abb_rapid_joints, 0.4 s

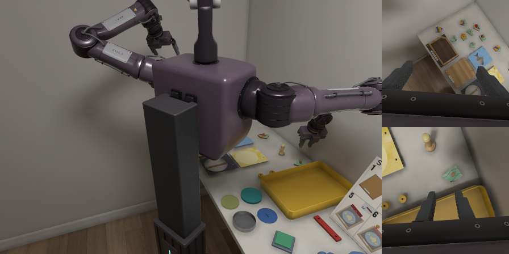R joints 91 44 -117 89 -42 1 -89, 572 -182 980, 26 26 -93, 70 -72 0, 33. L joints 57 136 -25 126 -72 29 -48, 333 483 1378, 54 15 -83, 37 -92 8, 110. Torso joints 877. Base. Camera -541 -486 1668, 64 60 -48, 67 -74 -4
T_ROB_R: MoveAbsJ [91.0,43.9,-117.4,88.9,-41.5,0.8,-88.5], vmax, fine, tool0;
T_ROB_R: g_MoveTo 33.0;
T_ROB_L: MoveAbsJ [56.8,136.1,-24.7,125.8,-71.6,28.5,-47.9], vmax, fine, tool0;
T_ROB_L: g_MoveTo 110.0;
Set_torso [877.3];
Set_base [0.0,0.0,0.0];

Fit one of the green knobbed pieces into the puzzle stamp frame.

T_ROB_R: MoveAbsJ [88.0,40.4,-118.2,82.1,-38.9,3.9,-93.1], vmax, fine, tool0;
T_ROB_L: MoveAbsJ [56.5,135.9,-24.6,125.6,-71.6,28.4,-47.9], vmax, fine, tool0;
